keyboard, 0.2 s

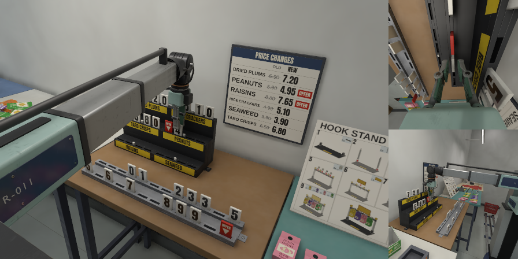R -35 453 910, 0 100 0, 50 0 87, 20. Base. Camera 612, 2 46 89, 100 -5 0

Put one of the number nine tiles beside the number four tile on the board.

> d4 r17 s11
